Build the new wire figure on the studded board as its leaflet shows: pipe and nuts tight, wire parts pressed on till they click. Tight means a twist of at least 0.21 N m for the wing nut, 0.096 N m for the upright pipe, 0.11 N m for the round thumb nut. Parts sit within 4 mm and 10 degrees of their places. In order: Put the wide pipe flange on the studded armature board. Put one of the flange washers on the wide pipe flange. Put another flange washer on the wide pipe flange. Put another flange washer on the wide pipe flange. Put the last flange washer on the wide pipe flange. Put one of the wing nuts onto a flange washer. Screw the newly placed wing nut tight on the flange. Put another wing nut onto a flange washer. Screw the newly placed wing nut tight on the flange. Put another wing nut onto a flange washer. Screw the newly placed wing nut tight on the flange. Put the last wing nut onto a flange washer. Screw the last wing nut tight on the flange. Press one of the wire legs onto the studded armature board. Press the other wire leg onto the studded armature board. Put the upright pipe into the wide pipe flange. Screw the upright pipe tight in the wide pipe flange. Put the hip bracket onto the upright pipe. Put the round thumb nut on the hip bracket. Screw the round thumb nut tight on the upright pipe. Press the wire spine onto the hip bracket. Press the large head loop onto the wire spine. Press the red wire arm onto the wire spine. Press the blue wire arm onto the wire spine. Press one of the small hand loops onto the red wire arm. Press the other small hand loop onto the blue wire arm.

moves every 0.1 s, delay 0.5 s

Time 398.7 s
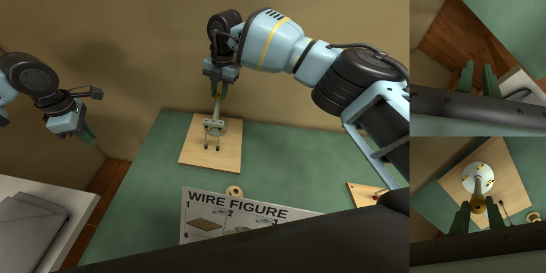C552 R512593367500600500578500438028e566543312 L412598322500600500533500406017e371540257 E490552

R499501501500557500500
R500501501500552500500
R500501501500532500500
R500501501500511500500
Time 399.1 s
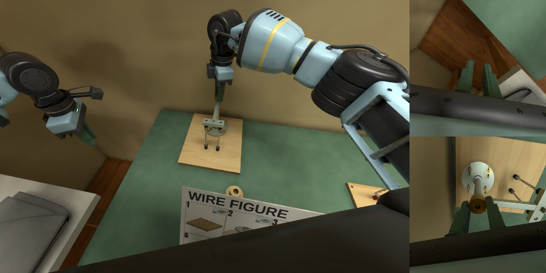C552 R513593367500600500504500400028e566544312 L412598322500600500533500406017e371540257 E490552

R500501501500502500500
hold
R500501501500500500510
R500501501500500500509
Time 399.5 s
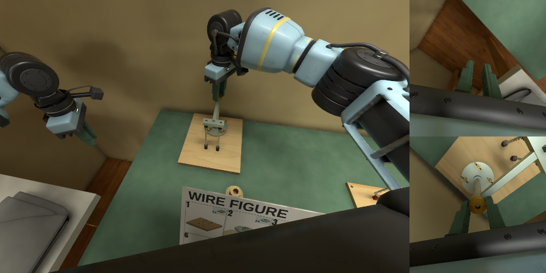C552 R512593367500600500429500430028e566543312 L412598322500600500533500406017e371540257 E490552

hold
hold
R500500500500495500500
R500500500500476500500
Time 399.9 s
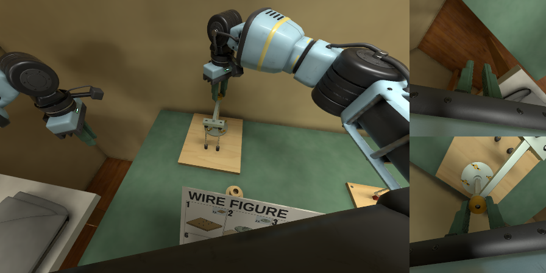C552 R513593367500600500422500438028e566543312 L412598322500600500533500406017e371540257 E490552

R500500500500455500500
R500499500500446500500
R500499500500444501500
R500500500500444501500
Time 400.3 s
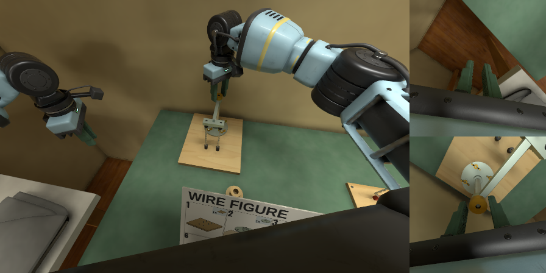C552 R513593367500600500422500438037e566543312 L412598322500600500533500406017e371540257 E490552

R500500500500444500500
R500500500500444500500
R500499500500444500500
R500500500500444501500
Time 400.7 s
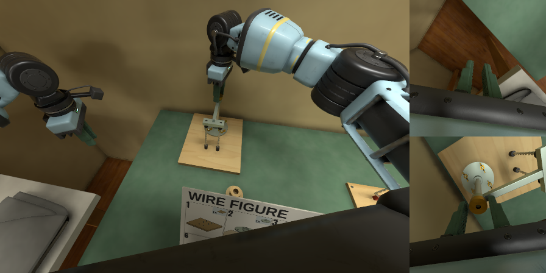C552 R513593367501600500468500405037e565543312 L412598322500600500533500406017e371540257 E490552

R500500500500445501500
R500500500500444500500
R500499500501444500500
R500499500500444500500
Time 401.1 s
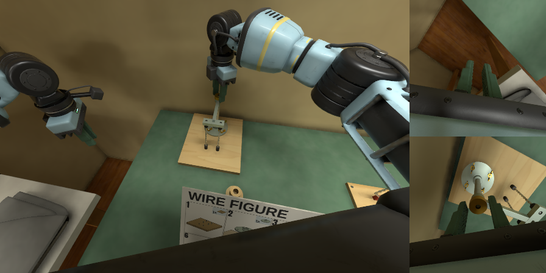C552 R513593367500600500551499414037e566543312 L412598322500600500533500406017e371540257 E490552

R500500500500447500463
R499500500500468500500
R500500500500489500500
hold
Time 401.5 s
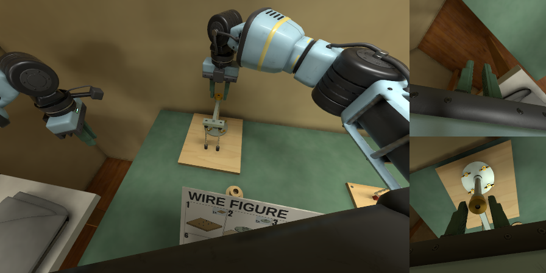C552 R513593367500600500598500482037e566543312 L412598322500600500533500406017e371540257 E490552

R500500500500504500500
R500501500500521500500
R500501500500538500500
R500502500500545500500
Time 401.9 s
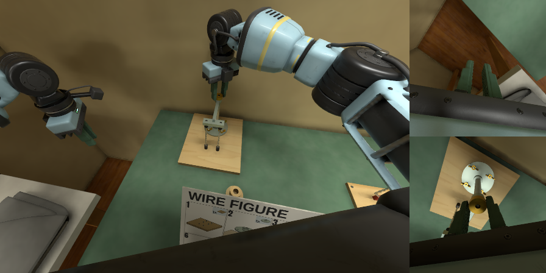C552 R512592367500600500587500550029e566543312 L412598322500600500533500406017e371540257 E490552

R500502500500547500500
R500502500500547500500
R500502500500547500500
R500502500499547500500
